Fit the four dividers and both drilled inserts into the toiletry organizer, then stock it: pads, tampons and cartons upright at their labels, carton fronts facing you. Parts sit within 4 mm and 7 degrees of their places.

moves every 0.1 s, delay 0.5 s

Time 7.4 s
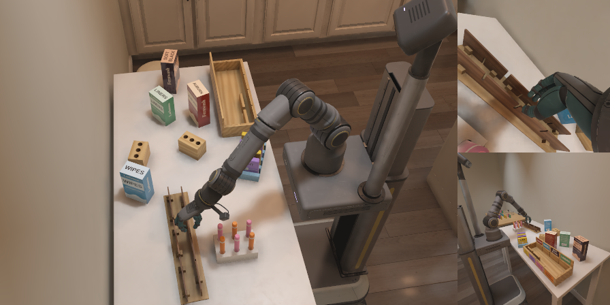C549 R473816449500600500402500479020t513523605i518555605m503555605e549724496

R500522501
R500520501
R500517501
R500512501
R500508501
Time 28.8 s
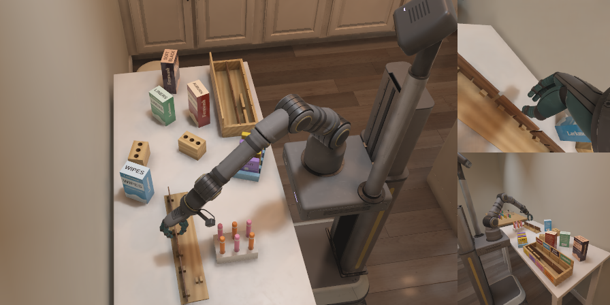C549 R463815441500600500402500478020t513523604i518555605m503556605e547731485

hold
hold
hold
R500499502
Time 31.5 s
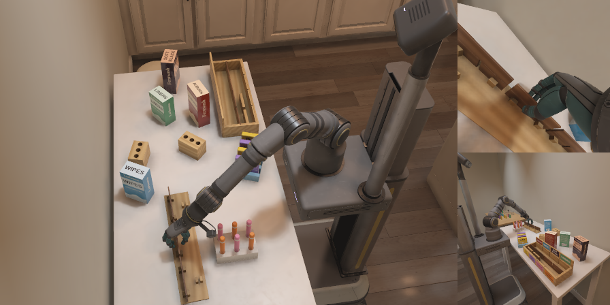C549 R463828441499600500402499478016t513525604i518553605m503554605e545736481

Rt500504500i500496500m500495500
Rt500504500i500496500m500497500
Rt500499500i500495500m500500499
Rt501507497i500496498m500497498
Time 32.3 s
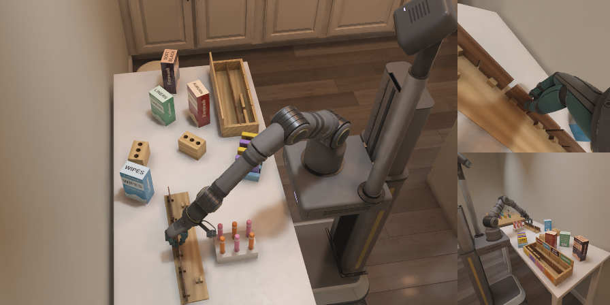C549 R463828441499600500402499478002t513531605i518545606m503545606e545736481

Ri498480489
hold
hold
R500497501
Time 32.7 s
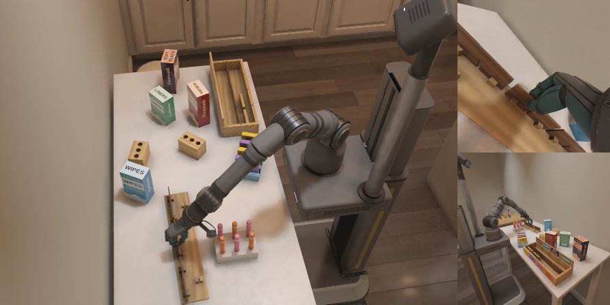C549 R463828441499600500402499478000t513534604i518544605m504545605e545736481

R500493501
R500488501
R500484501
R500482501
R500482501
R500487501
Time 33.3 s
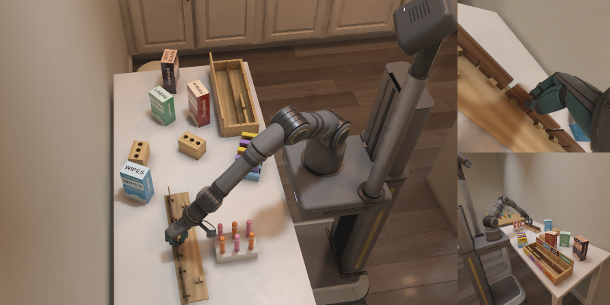C549 R463827441499600500402499478000t513534604i517544605m504545605e545736481

R500492501
hold
hold
hold
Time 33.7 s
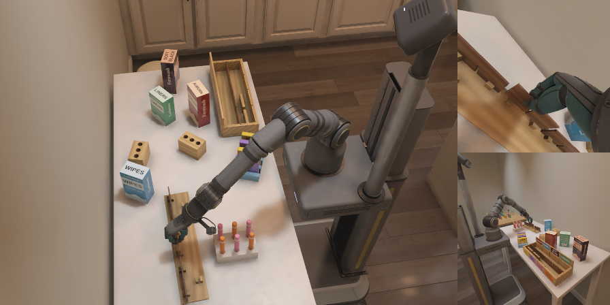C549 R463822441499600500402499478000t513534604i517544605m504545605e546733483

Rt506530483m500488493
hold
hold
Rt504530483
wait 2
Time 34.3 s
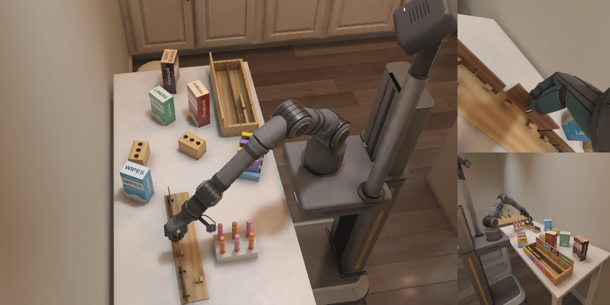C549 R463820441500600500402500478000t513534604i517544605m504545605e546732484

hold
hold
hold
R500487501
R500473501
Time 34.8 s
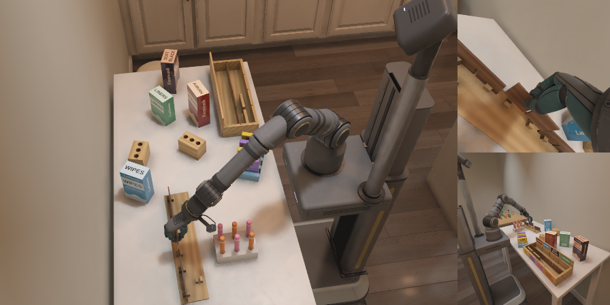C549 R463820441499600500402500478000t514534604i517544605m506544605e546732484

R500456503
R501446506500501499500
R502439513500503499500
R504436521500505499500
R506438533500508499500
R508444543500510498500
R510453553501512498500
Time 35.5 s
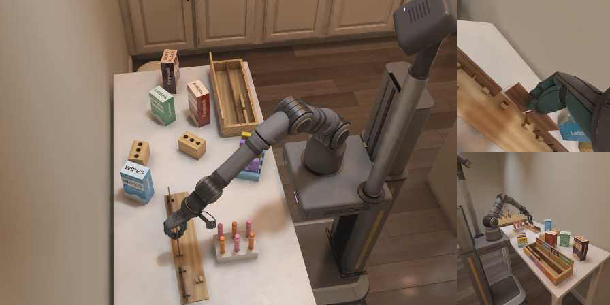C549 R463812441499600500402499479000t514534604i517544605m506544605e549728487

R511461559501513497500
R512469564501514497500
R512475567500515497500
R513481569500516497500
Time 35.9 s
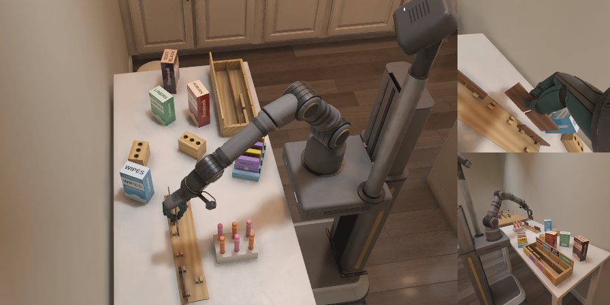C549 R465791448500600500401500484000t514534604i517544605m506544605e555720495

R513484570500516497500
R513488571500516497500
R513491572500516497500
R514493571500517497500
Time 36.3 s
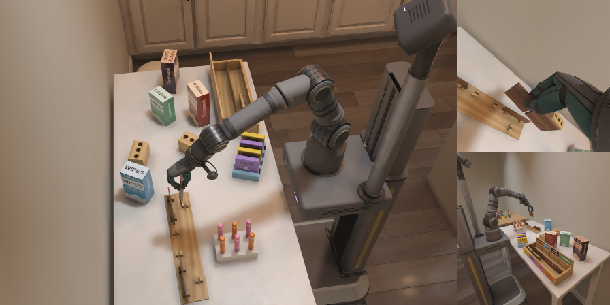C549 R469779467503600500400503499000t514534604i517544605m506544605e564714504

R514495572500517497500
R514496572500517497500
R513498572500516497500
R513498572499516497500
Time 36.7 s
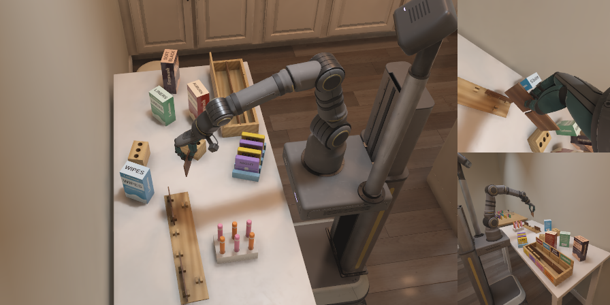C549 R473774490506600499402506517000t514534604i517544605m506544605e572711511

R513500572499516497500
R514499571499517497500
R514500571499517497500
R514500571499517497500
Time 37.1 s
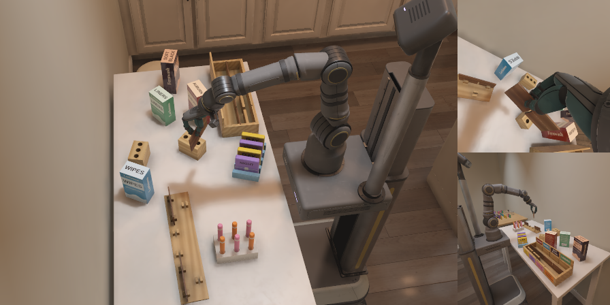C549 R478772513508600497407509535000t514534604i517544605m506544605e577710516

R514500572499516497500
R513500572499516497500
R513501572499516498500
R513502572499517498500
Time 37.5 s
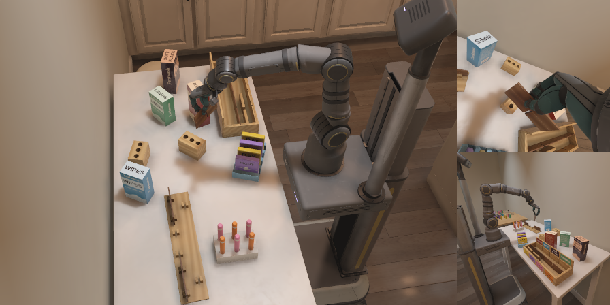C549 R482772536511599493415513551000t514534604i517544605m506544605e578710518

R514503572499517498500
R514504572498516498500
R514506572498516498500
R514508571498516498500
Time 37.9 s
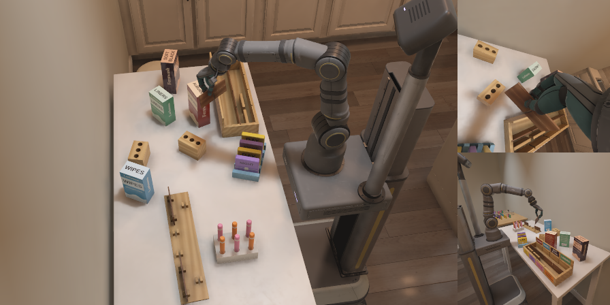C549 R487772559512599489426516566000t514534604i517544605m506544605e573711519

R514510571499516499500
R514514570499516499500
R514517569498516499500
R514523568498516499500
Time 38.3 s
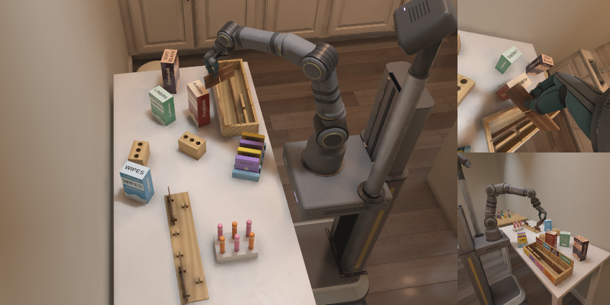C549 R491773583512598485440519578000t514534604i517544605m506544605e562714522

R514528565498515499500
R513536561498514499500
R511542555499513500500
R509550546499511500500
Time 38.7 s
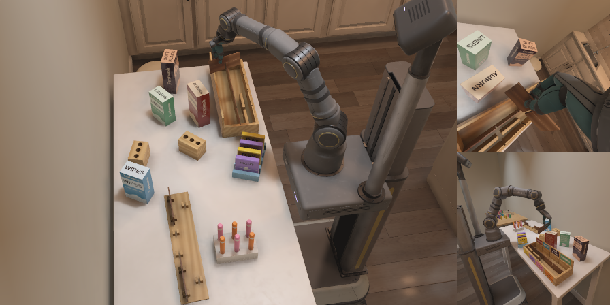C549 R496776606511597481456522587000t514534604i517544605m506544605e551721533

R507554536500508500500
R505553524500505500500
R503547514500503500500
R501537507
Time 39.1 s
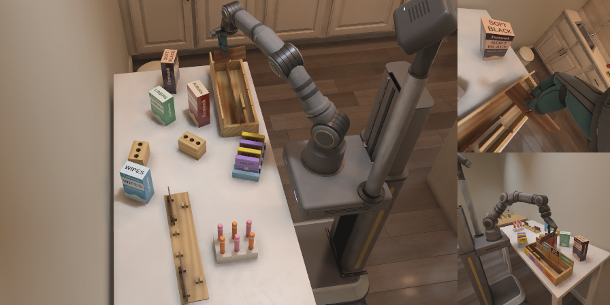C549 R500785627509597476471526592000t514534604i517544605m506544605e544734548

R500527503
R500516501
hold
hold
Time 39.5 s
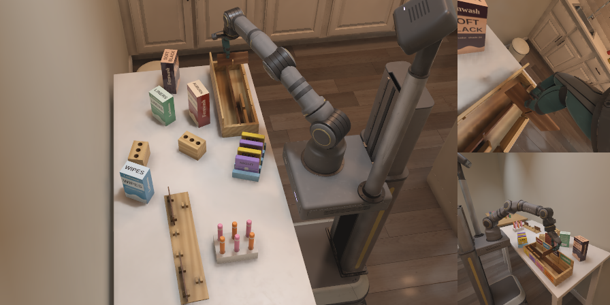C549 R502803638507596474480527594000t514534604i517544605m506544605e543745557

hold
R499499499
hold
R498499499
